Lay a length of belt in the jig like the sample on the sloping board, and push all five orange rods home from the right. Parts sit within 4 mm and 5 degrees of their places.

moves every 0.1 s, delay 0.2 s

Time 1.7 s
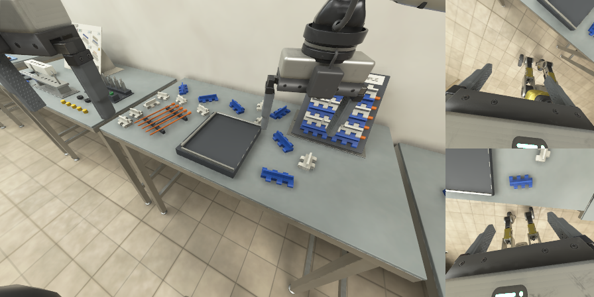C545 R535552314500600500599500483110e597507280 L444536305500600500599500483110e386491262 E510545

hold
L499500500
L497501501500498500500
L493502502501495499500
L488503503501492499500
L484505504501489498500e491510491
L481507504501486497500e490513489
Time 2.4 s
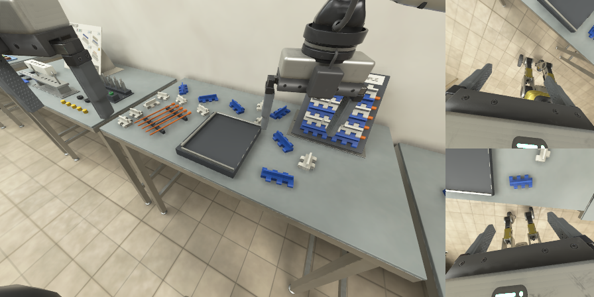C545 R535552314500600500599500483110e597507280 L441537306501600501599499488110e384493261 E510545

L478510504500484497500e487519490
L477514505500483497500e486524492
L478517505500482496500e487527492
L480521504498481496500e487531494
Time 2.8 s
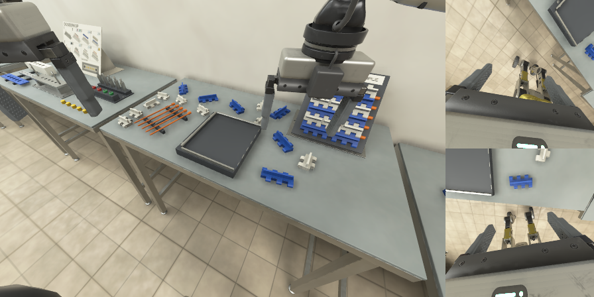C545 R535552314500600500599500483110e597507280 L432541308505600502599495511110e379502256 E510545

L483524504497481496500e489534498
L488527505497482495500e491537501
L494530505496484495500
L500532506495486497500e497538511
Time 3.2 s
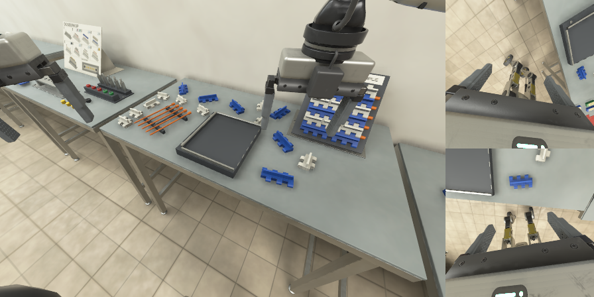C545 R535552314500600500599500483110e597507280 L424550310512599501591489539110e374517255 E510545

L507532507495487498500e501536514
L514531508495489498500e504539520
L519529508496492499500e508532523
L524525509497494501500e510525525
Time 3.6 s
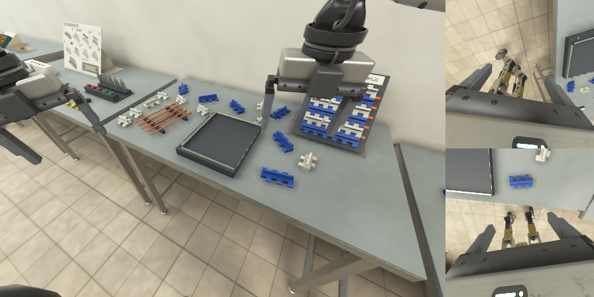C545 R535553315500600500599500483110e597508280 L425565312517598497580488558110e374535262 E510545

L527522509498495503500e513523528
L528519509499497504500e516518530
L528515508499498504500e517513529
L526512507500499505500e517509527
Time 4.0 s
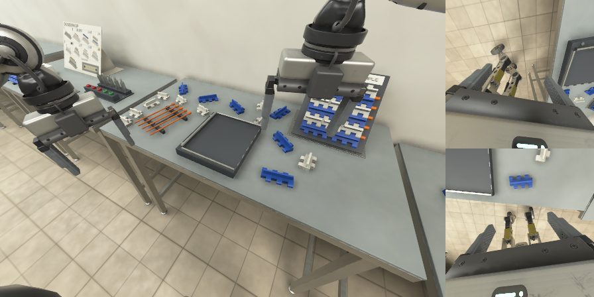C545 R535552314500600500599500483110e597507280 L436575317515599494575492566110e380545274 E510545

L524509506502499506500e518505526
L522507506503500506500e516502523
L518505505503500505500e514500519
L514503504503500504500e512499515
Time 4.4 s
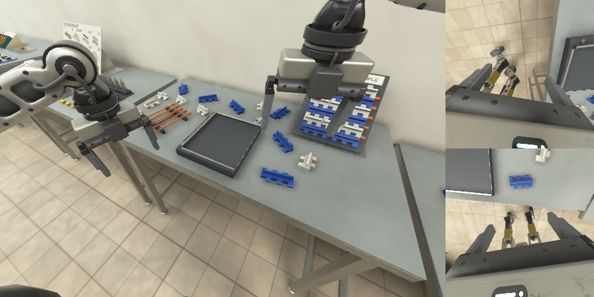C545 R535552314500600500599500483110e597507280 L448580320507600496574498567110e387547286 E510545

L511502503502500503500e509499511
L508501502502500502500e507498508
L505500501501500501500
hold
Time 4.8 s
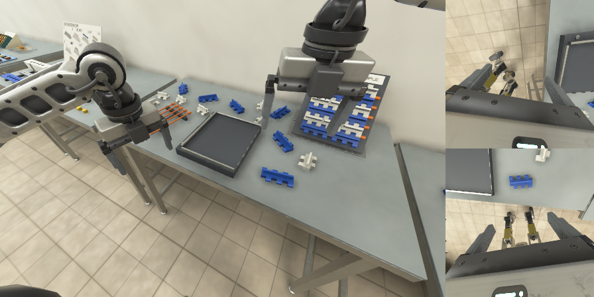C545 R535552314500600500599500483110e597507280 L454581321501600499574500567110e392547291 E510545

hold
hold
B500500502
B502500506
B504500513
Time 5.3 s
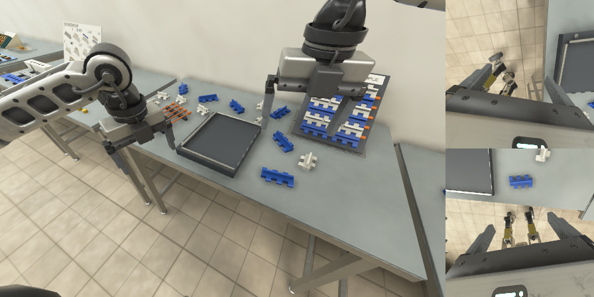C545 R535552314500600500599500483110e597507280 L455581322500600500574500567110e392547292 E510545

B506500520
L499501500 B508500527
R499500500 B511500533
B513501540
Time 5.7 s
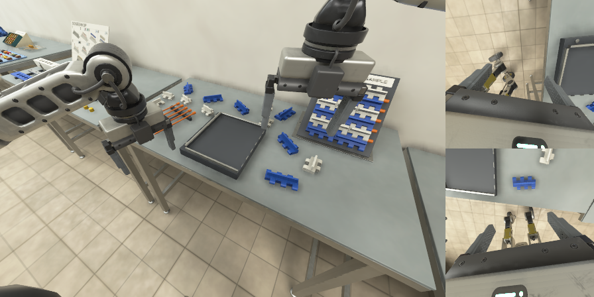C545 R535552314500600500599500483110e597507282 L455581322500600500574500567110e391547291 E510545

B514501546
L499500500 B515501551
B517501556
B519501561
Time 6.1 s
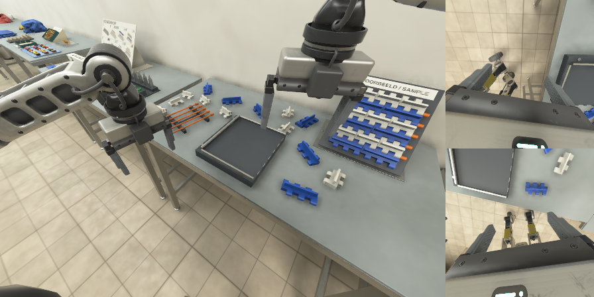C545 R534552314500600500599500483110e596507283 L454581321500600500574500567110e390547290 E510545

B520501566
B521501570
R499500500 B522501573
B523502576
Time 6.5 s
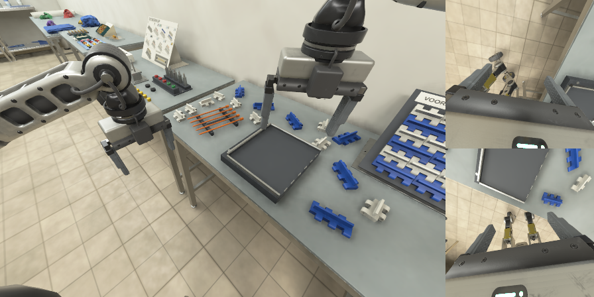C545 R534552314500600500599500483110e595507284 L454581321500600500574500567110e390547289 E510545

B524502578
L499500500 B524502580
B525502582
B525502583
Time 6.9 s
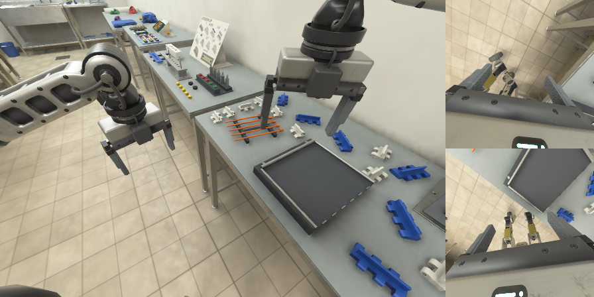C545 R534552315500600500599500483110e595507285 L454581321500600500574500567110e390547289 E510545

B525502583
B525502582
B525502581
B524502579
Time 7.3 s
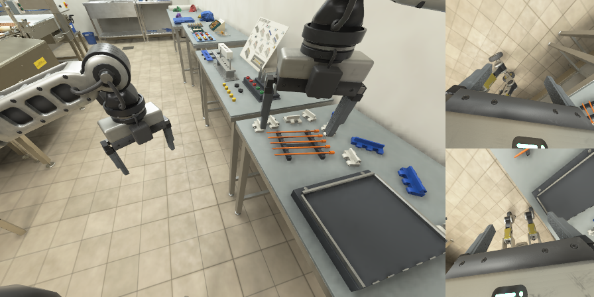C545 R534552315500600500599500483110e595507285 L454581321500600500574500567110e390547289 E510545

B523501577
B522501575
B522501572
B521502568
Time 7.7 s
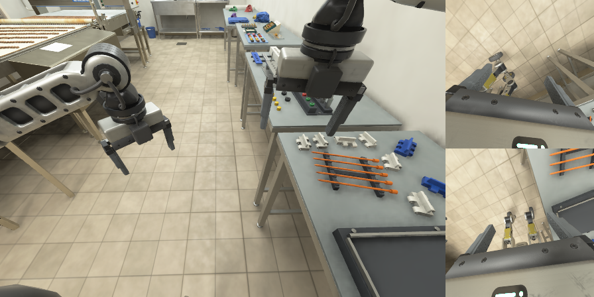C545 R534552315500600500599500483110e595507284 L454581321500600500574500567110e390547289 E510545

B520501563
B518501559
B516501554
B514501549
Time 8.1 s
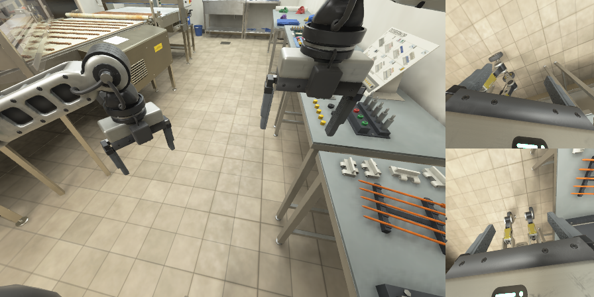C545 R534552315500600500599500483110e596507283 L454581321501600500574500567110e390547290 E510545

L500500500 B513500543
B511500536
R501500500 L501500500 B509500530
B507500524
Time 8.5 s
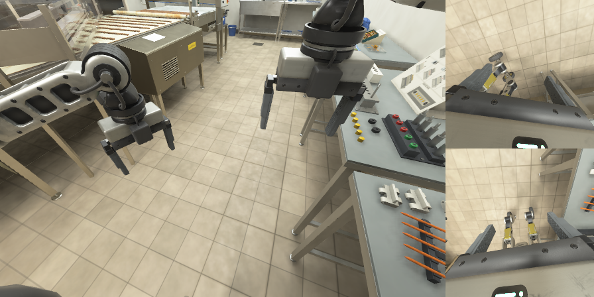C545 R534552315500600500599500483110e596507282 L454581321501600500574500567110e391547290 E510545

B506500517
R501500499 L501500500 B503500510
hold
B501500497
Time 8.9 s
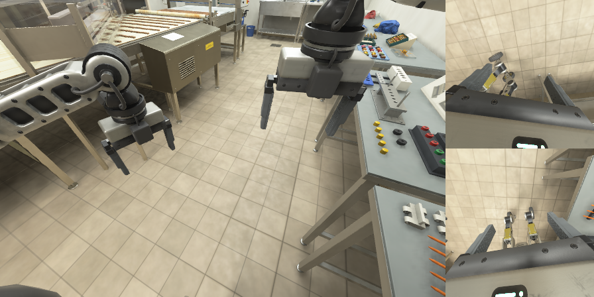C545 R534552315500600500599500483110e597507280 L454581321500600500574500567110e392547291 E510545

B502500491
R501500501 B503500486
B504500481
B504500475
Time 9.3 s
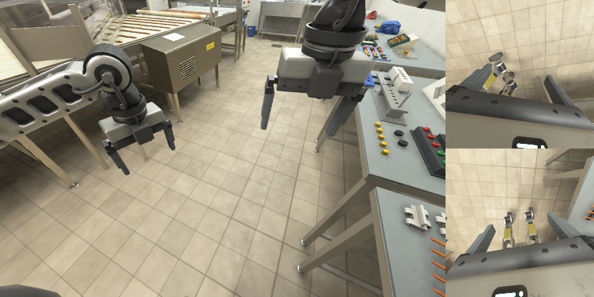C545 R535552314500600500599500483110e598507280 L455581322500600500574500567110e392547292 E510545

L501500501 B505500470
B507500465
B508500460
B508500455
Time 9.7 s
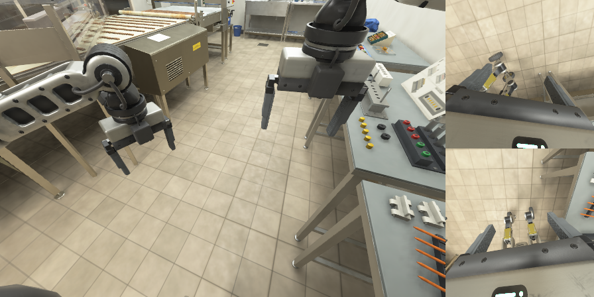C545 R535552314500600500599500483110e598507279 L455581322500600500574500567110e393547294 E510545

R501500500 B509500451
B510499447
B511499442
L501500500 B511499438
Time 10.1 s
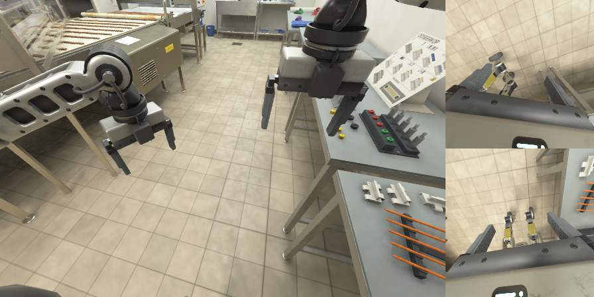C545 R535552314500600500599500483110e599507278 L455581322500600500574500567110e394547295 E510545

B512499435
R500500499 B513499432
B513500428
B513499425
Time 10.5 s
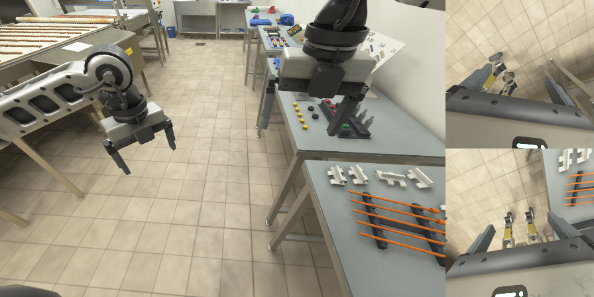C545 R535552314500600500599500483110e599507278 L455581322500600500574500567110e394547296 E510545

B514499423
B515499421
B515499419
B515499418
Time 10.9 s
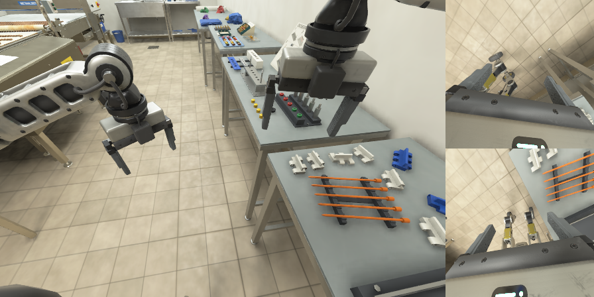C545 R535552314500600500599500483110e599507278 L455581322500600500574500567110e395547296 E510545

B515499417
B516499417
B516499416
B515499416
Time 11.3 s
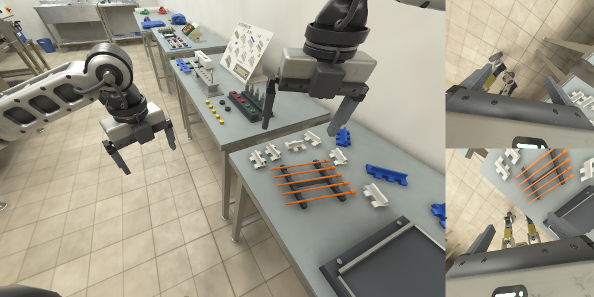C545 R535552314500600500599500483110e600507278 L455581322500600500574500567110e395547296 E510545

B515498416
B515498417
B515499418
B515499420
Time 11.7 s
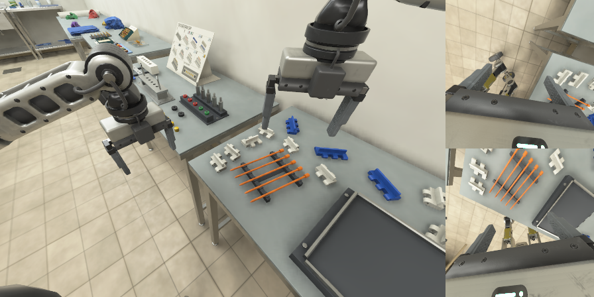C545 R535552314500600500599500483110e600507278 L455581322500600500574500567110e395547296 E510545

L500500500 B515499422
B514499424
B513499426
B513499429
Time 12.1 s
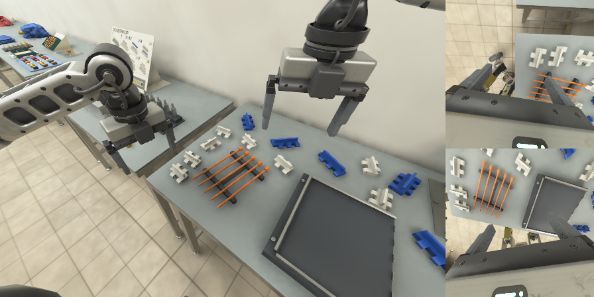C545 R535552314500600500599500483110e599507278 L455581322500600500574500567110e395547296 E510545

B513500432
B512500436
B511499440
B510499443
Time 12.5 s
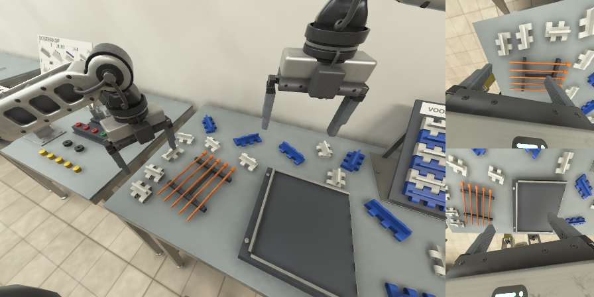C545 R535552314500600500599500483110e599507278 L455582322500600500574500567110e394547295 E510545

B510500447
B509500452
L499500500 B508500457
R500500500 B507499461
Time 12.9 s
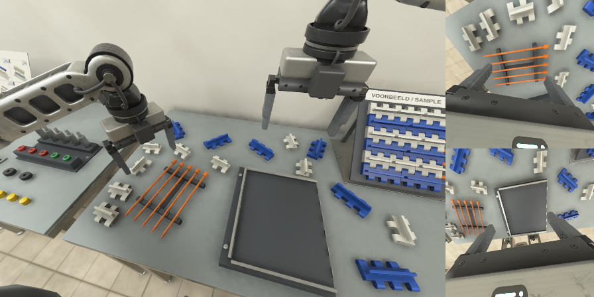C545 R535552314500600500599500483110e599507279 L455581322500600500574500567110e394547294 E510545

B506499466
B505500471
R499500500 B504500477
L499500499 B504500482
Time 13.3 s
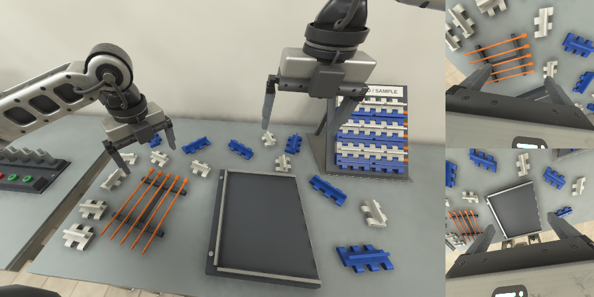C545 R535552314500600500599500483110e598507279 L455581322500600500574500567110e393547293 E510545

L499500499 B503500488
B501500493
hold
hold
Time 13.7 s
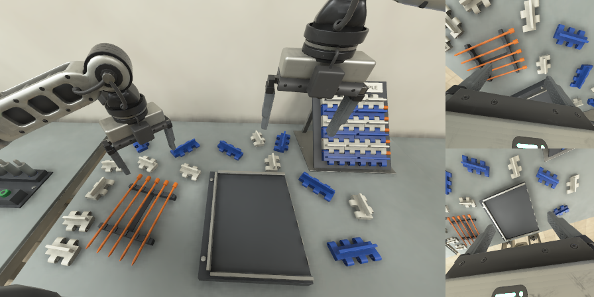C545 R535552314500600500599500483110e597507280 L455581322500600500574500567110e392547292 E510545

hold
hold
L504498503500500500460
L510496507500499500460e509497510
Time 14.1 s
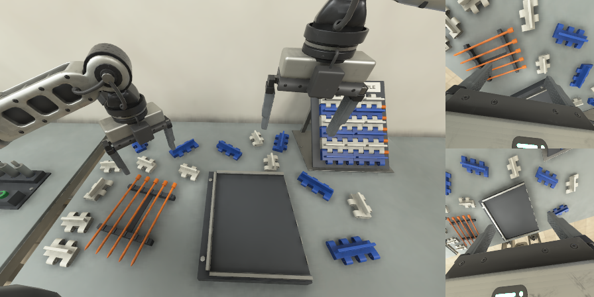C545 R535552314500600500599500483110e597507280 L455581322500600500574500567110e392547292 E510545

L520497514500498500460e516491518
L528500521500496500460e524487524
L535502527500495500469e530485527
L539504530500495500500e537492527
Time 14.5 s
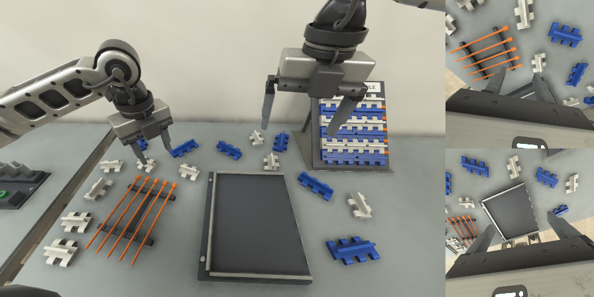C545 R535552314500600500599500483110e597507280 L461580326500600500573500569038e399543299 E510545

L540507531501496500500e540499524
L540510530501496500500
L540512530500495500500
L540514530500495499500
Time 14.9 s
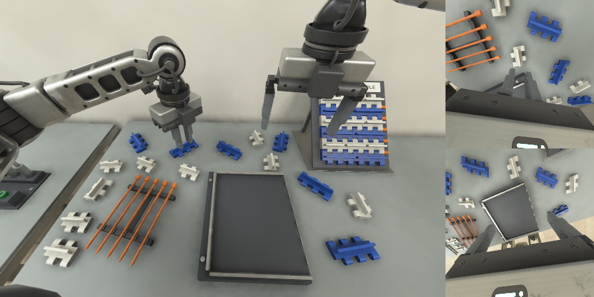C545 R535552314500600500599500483110e597507280 L478583339500600500568500574021e416542310 E510545

L539518529501496499500
L537521528501496500500
L532525524501496500500
L527528520501497499500
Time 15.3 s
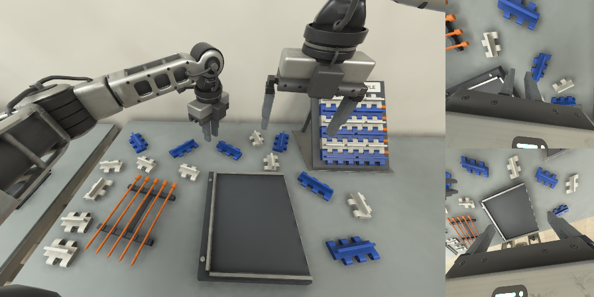C545 R535552314500600500599500483110e597507280 L495590352500600499562501578021e437543315 E510545

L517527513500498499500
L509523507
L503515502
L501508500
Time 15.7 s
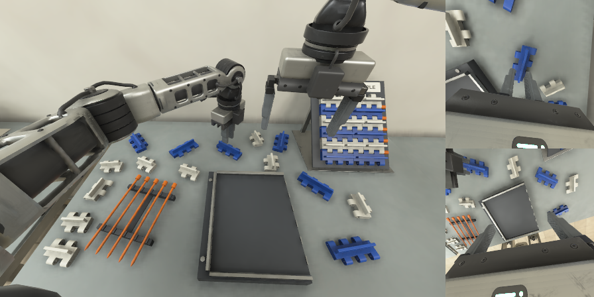C545 R535552314500600500599500483110e597507280 L505601360500600499559500581021e449546315 E510545

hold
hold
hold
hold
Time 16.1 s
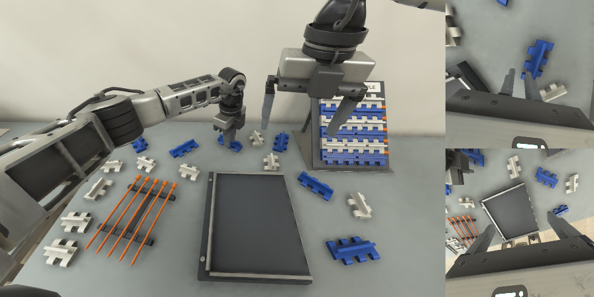C545 R535552314500600500599500483110e597507280 L505604360500600500559500581021e449547315 E510545

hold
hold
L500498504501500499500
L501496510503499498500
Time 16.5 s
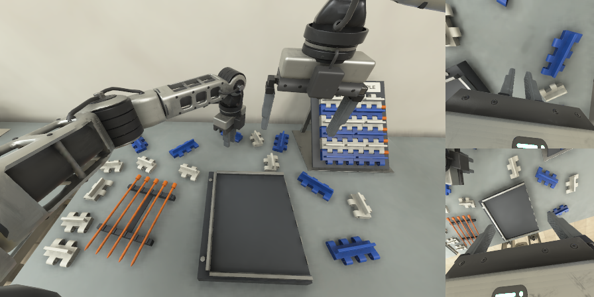C545 R535552314500600500599500483110e597507280 L505604360500600500559500581021e449547315 E510545

L502495520506499497500
L503497527507499495500
L502500526507499495500
L501502521506499496500
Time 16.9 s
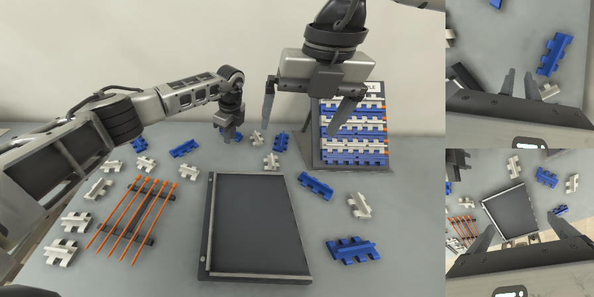C545 R535552314500600500599500483110e597507280 L506602367504600506558493581021e450546315 E510545

L501503512
L501503505502500499500
hold
hold
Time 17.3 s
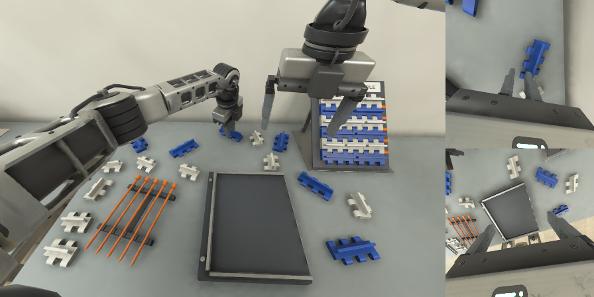C545 R535552314500600500599500483110e597507280 L506603374509599512556485581021e452546315 E510545

hold
L498495499
L493490498499500500500
L481487498499501500500
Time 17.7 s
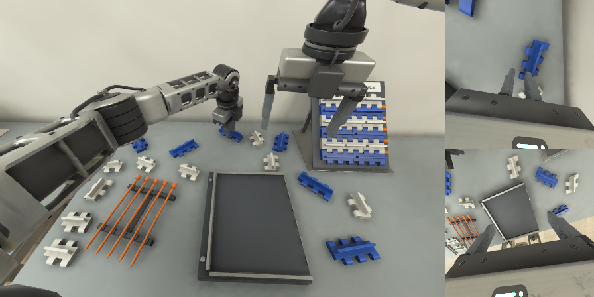C545 R535552314500600500599500483110e597507280 L506603374509599513556484581021e451546315 E510545

L469486498499502501500
L459487498498504501500
L454489497497504501500
L451492497498504502500
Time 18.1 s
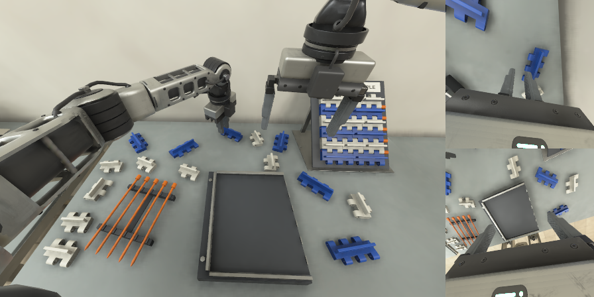C545 R535552314500600500599500483110e597507280 L496597373509599512558485580021e439544315 E510545

L450495497498504502500
L449497498497504502500
L450499498497504502500
L450500498498504502500
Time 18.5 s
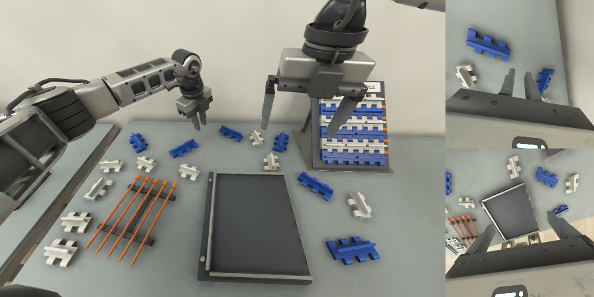C545 R535552314500600500599500483110e597507280 L474594372507599508564489576021e422543312 E510545

L449501498498505502500
L449502498498505502500
L450504498498504502500
L450506499498504502500
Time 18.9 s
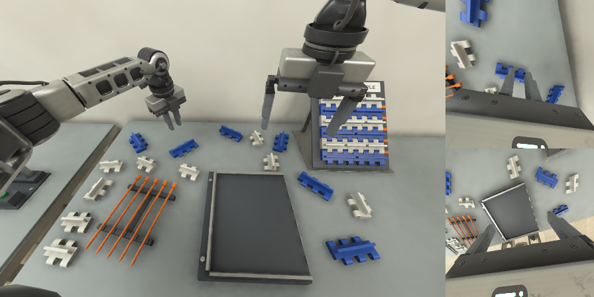C545 R535552314500600500599500483110e597507280 L452594371505600504569494572021e410542307 E510545

L451508499498504502500
L455511498498503502500
L460513499498503502500
L470514500499503502500
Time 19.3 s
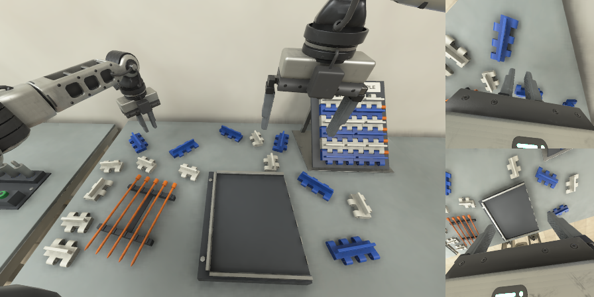C545 R535552314500600500599500483110e597507280 L430597370502600501574497568021e402542302 E510545

L482514499
L491510499
L497505500
hold
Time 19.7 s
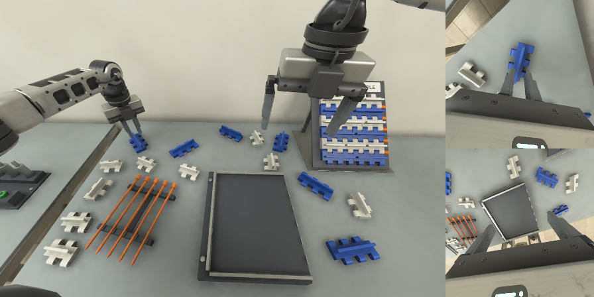C545 R535552314500600500599500483110e597507280 L418603370500600500576500565021e400544300 E510545

hold
hold
L501506501500501500500
L501511502
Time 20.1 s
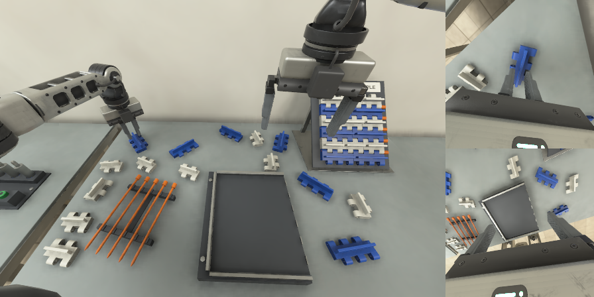C545 R535552314500600500599500483110e597507280 L418604370500600500576500565021e400544300 E510545

L501512501
L500510501
L500507500
L500505500
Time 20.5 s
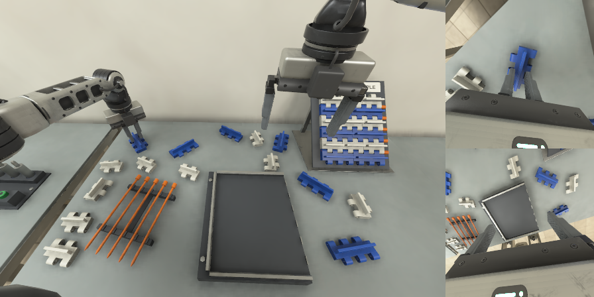C545 R535552314500600500599500483110e597507280 L418609370500600500576500565021e402546301 E510545

L500503500
hold
hold
R500500500500500500460 L500500500500500500479
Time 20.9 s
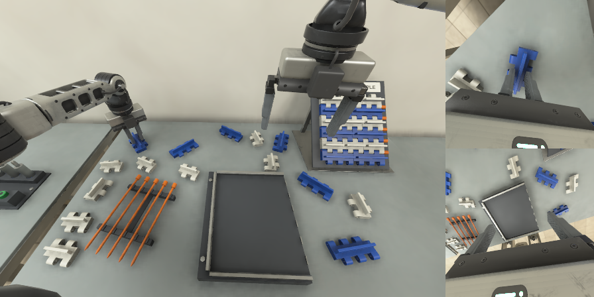C545 R535552314500600500599500483110e597507280 L418610370500600500576500565021e402546301 E510545

R500500500500500500460
R500500500500500500460
R500500500500500500460
R500500500500500500460
R500500500500500500484
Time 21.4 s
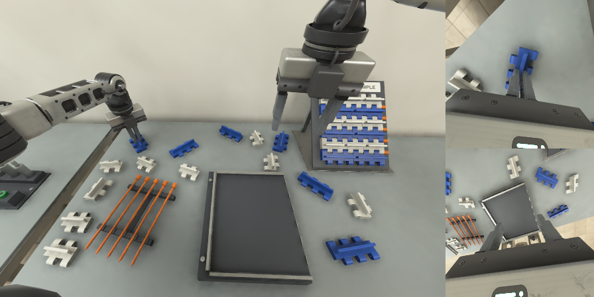C545 R535552314500600500599500483052e597507280 L418610370500600500576500565005e402546301 E510545

hold
hold
L500499500
R501500502 L501494499
R502501505501501500500 L503487497
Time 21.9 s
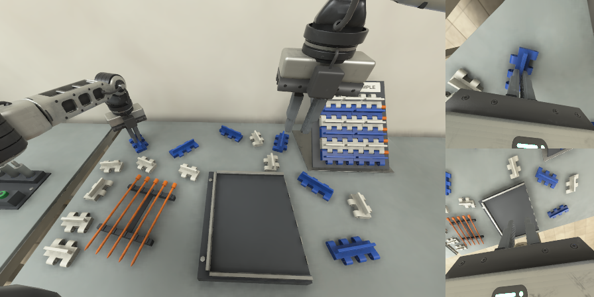C545 R535552314500600500599500483021e597507280 L418610370500600500576500565005e402546301 E510545

R504503510502501500500 L510479489500497500500
R506504515503501499500 L518474479500495500500
R508505520505502499500 L527475470500493500500
R509507525506503499500 L532480465499491500500
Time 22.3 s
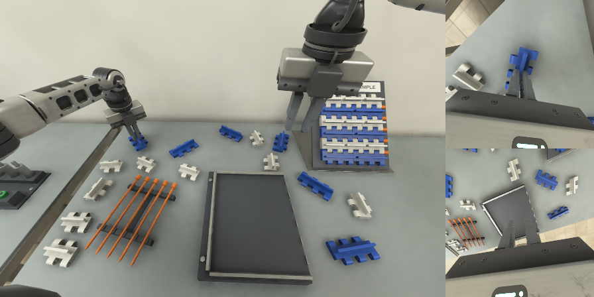C545 R536553318500600502598500482021e597508280 L422603367500600500574500567005e397543298 E510545

R510508529506503499500 L535484462499490500500
R511509530506503499500 L536487461499490499500
R511510531506503498500 L536490460499490499500
R511511531506503498500 L536491459499490500500
